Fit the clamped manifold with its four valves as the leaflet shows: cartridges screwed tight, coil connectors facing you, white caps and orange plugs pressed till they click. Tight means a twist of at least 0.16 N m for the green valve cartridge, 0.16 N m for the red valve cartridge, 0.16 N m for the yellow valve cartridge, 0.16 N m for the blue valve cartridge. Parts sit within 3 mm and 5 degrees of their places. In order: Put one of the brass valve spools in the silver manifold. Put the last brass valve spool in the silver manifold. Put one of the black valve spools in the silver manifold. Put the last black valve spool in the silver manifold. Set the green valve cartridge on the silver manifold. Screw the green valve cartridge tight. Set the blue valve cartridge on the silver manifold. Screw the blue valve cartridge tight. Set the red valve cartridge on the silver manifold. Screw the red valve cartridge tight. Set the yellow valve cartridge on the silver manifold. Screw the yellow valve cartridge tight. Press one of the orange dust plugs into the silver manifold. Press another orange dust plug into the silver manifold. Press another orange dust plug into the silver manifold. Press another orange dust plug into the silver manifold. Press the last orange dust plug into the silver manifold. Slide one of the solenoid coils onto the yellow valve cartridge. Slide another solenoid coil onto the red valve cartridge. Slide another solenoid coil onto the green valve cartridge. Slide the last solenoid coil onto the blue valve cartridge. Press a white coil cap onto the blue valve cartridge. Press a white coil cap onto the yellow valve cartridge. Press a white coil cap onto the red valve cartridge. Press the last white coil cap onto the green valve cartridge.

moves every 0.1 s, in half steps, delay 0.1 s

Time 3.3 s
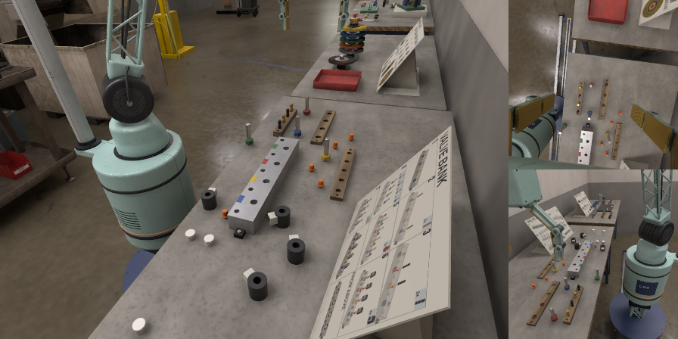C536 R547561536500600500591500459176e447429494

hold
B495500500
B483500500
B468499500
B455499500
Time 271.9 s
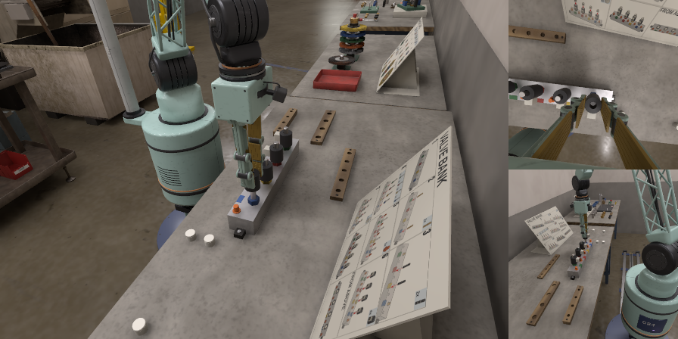C536 R491609397500600500459500409038e454435467

R500534500
R500520500
hold
hold
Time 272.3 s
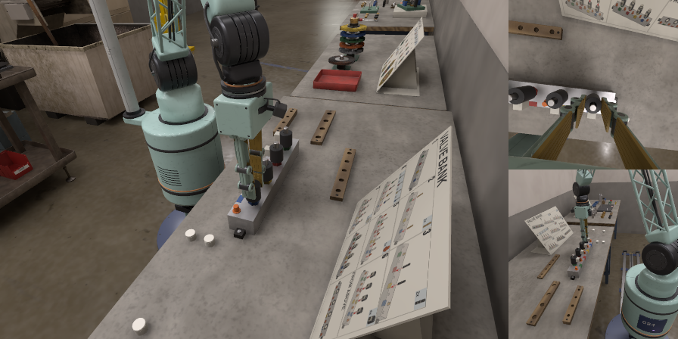C536 R491616397500600500459500409038e457438462

hold
hold
R500500500500500500510
hold
hold
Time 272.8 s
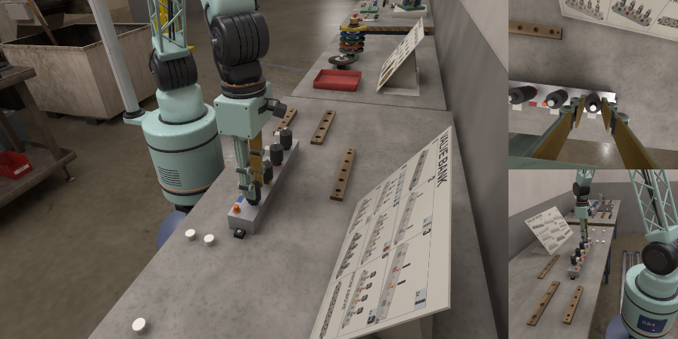C536 R491616397500600500459500409045e457438462

hold
R500496500
R500478500
R499452497
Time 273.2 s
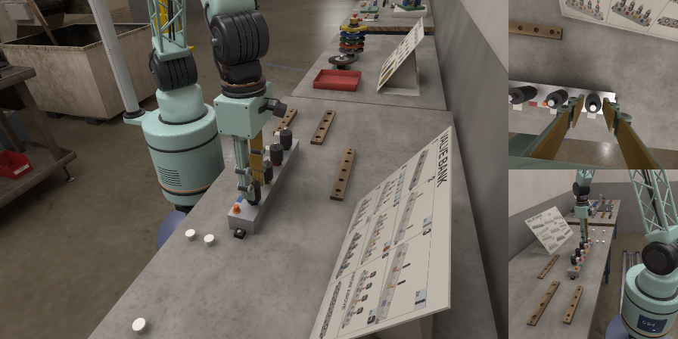C536 R490615397500600500459500409048e457438462

R495426488
R489416474
R477436438
R465468403
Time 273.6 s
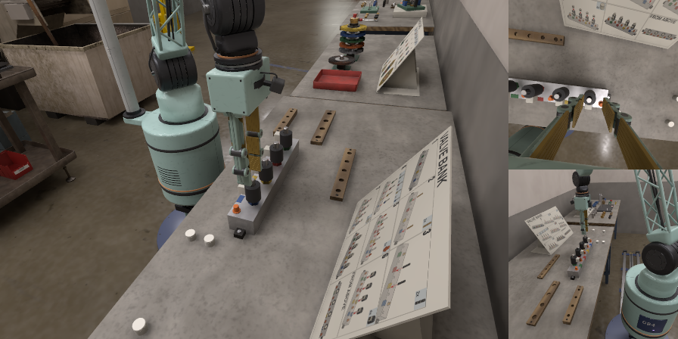C536 R489600394500600499459499409048e452434470

R460492381
R458500380
R457502382
R456506379
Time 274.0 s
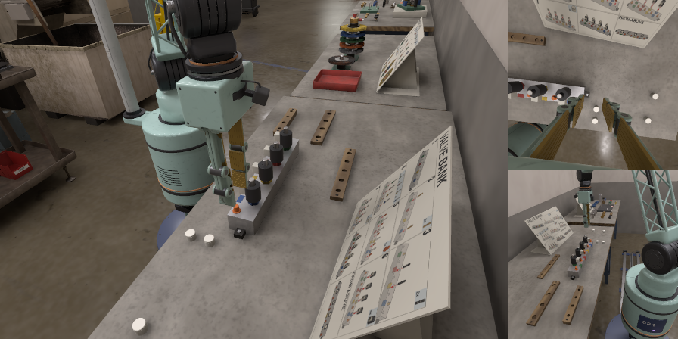C536 R481597370501600501459501409048e449438458

R456510379
R458516380
R457522382
R457528384
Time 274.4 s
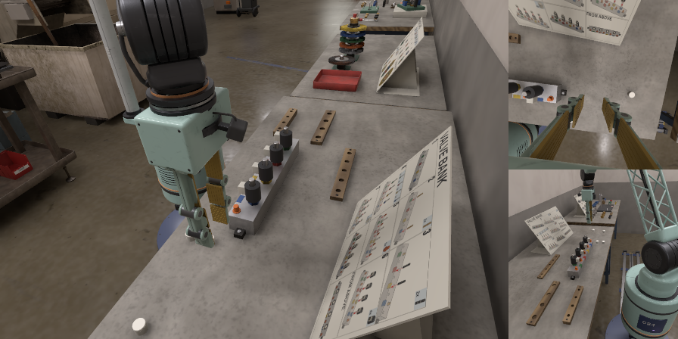C536 R470600343500600502459502409048e445450437

R458540386
R460552391
R464570401
R470584415
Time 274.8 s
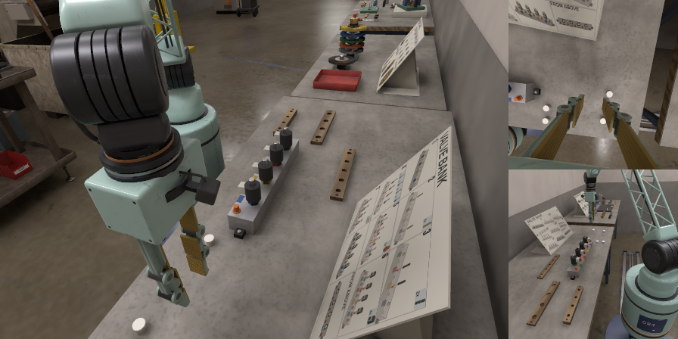C536 R463607323500600502459502409048e443461423

R479590439
R486584464
R493568483
R495550494
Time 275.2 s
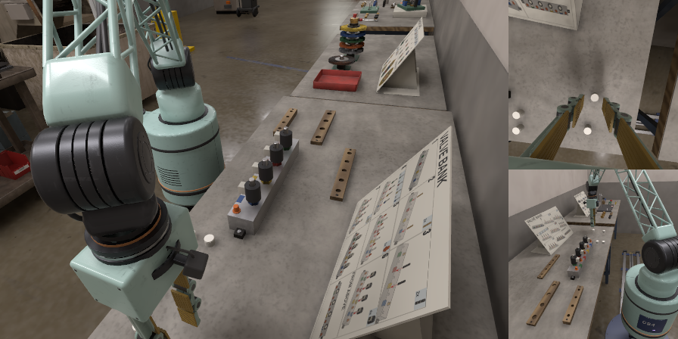C536 R459626312500600502459502409048e442476408

R499524497
hold
hold
hold
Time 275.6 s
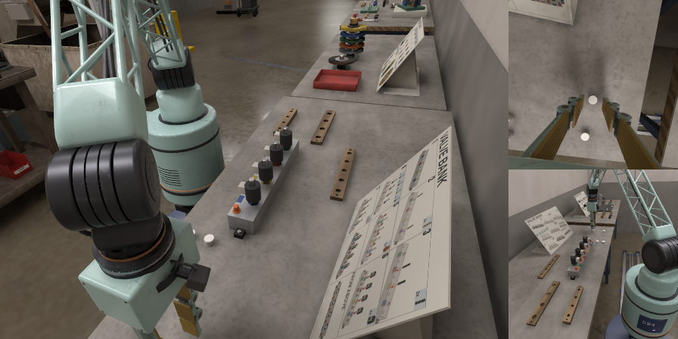C536 R459629312500600500459500409048e442477407

R502520501500500500496
R502536501
R502542501
R501528503
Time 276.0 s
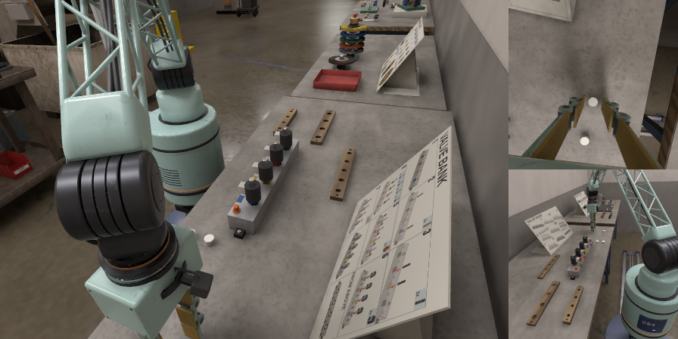C536 R459634312500600500459500409044e443479406

R500512500
hold
hold
hold
R500500500500500500460
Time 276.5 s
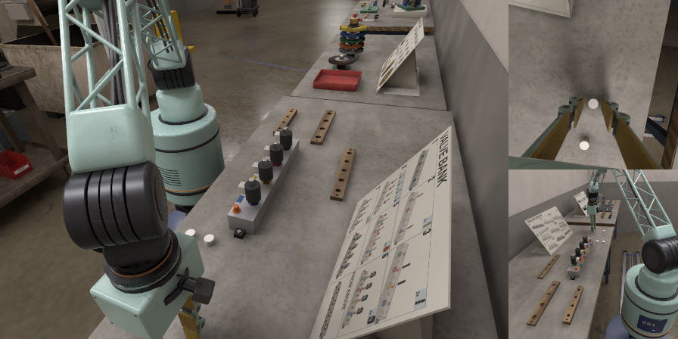C536 R459637312500600500459500409044e443480404

R500500500500500500460
R500500500500500500460
R500500500500500500462
hold
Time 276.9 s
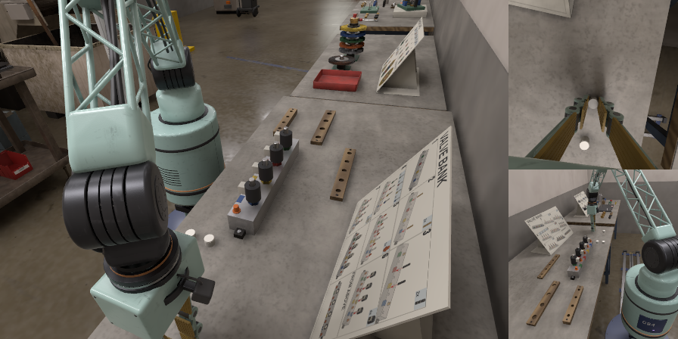C536 R459637312500600500459500409024e443480404

hold
R500496500
R502476501
R503450505
R507418517
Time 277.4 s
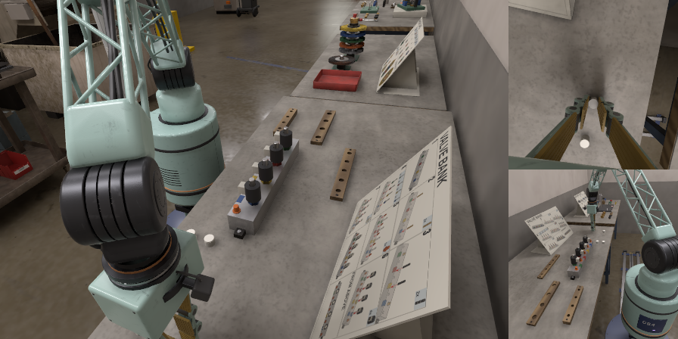C536 R459634312500600500459500409024e443479405

R512402535
R520400558
R526412577
R533428596
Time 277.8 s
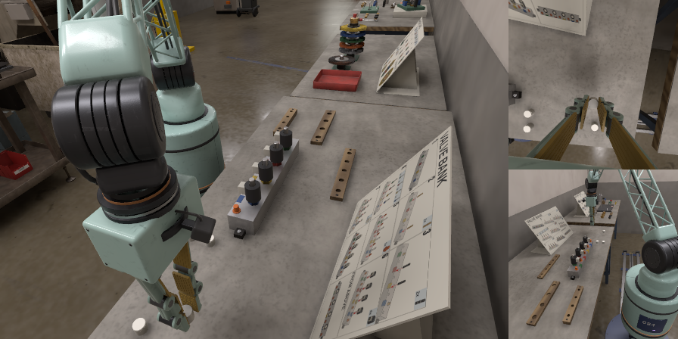C536 R462614321500600498459498409024e443467417

R538442606
R540458615
R541466617
R542478620
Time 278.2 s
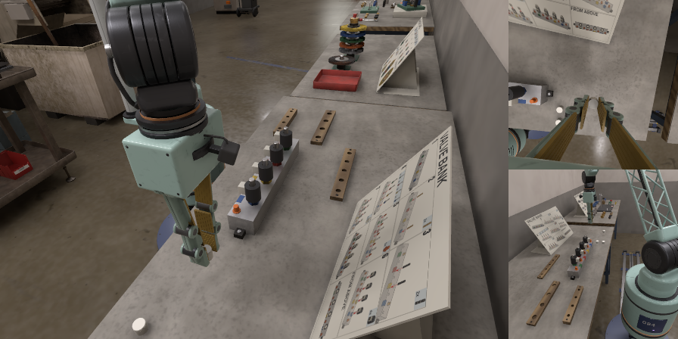C536 R470603343500600497459497409024e445451436

R542484620
R542490622
R542492622
R542498622
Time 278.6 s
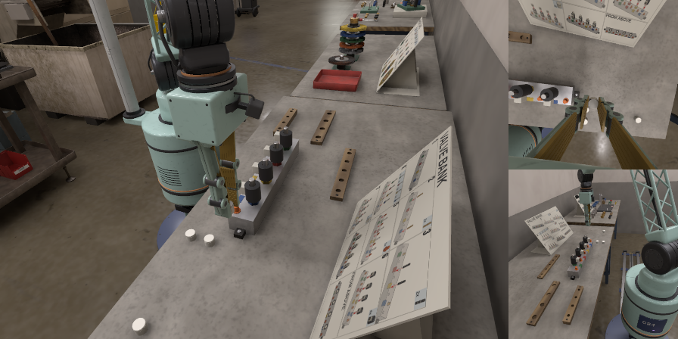C536 R480599368500600497459498409024e448441453

R540502619
R538506608
R530512591
R521520561
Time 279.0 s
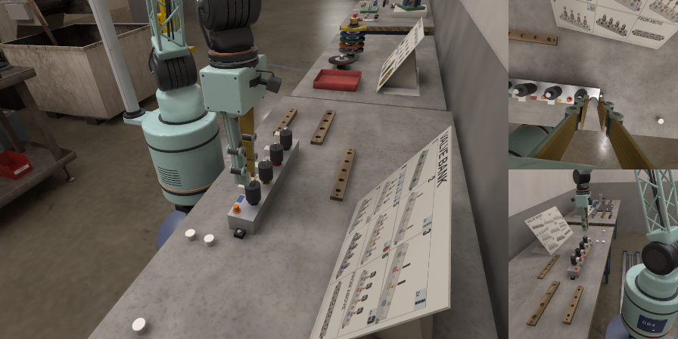C536 R488600391499600497459497409024e451434469

R512524535
R504518514
hold
hold
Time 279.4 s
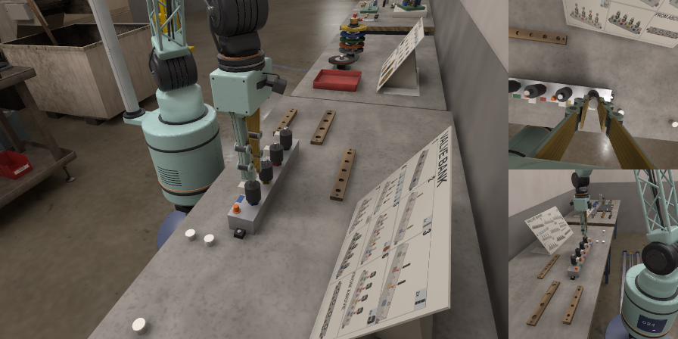C536 R490603398500600500459500409024e452434470

hold
R500504500
R500510500
R500516500
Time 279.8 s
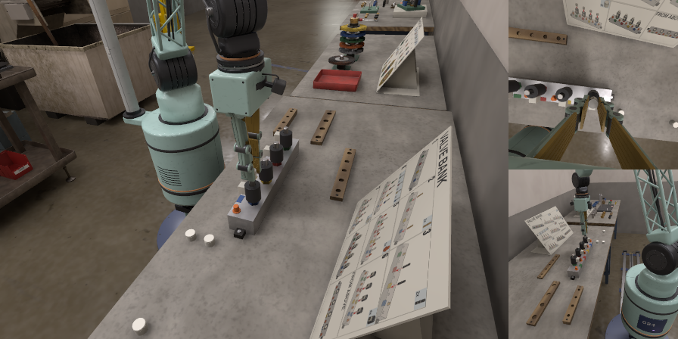C536 R490604397500600500459500409024e452434470

R500518500
R500522500
R500524500
R500522500
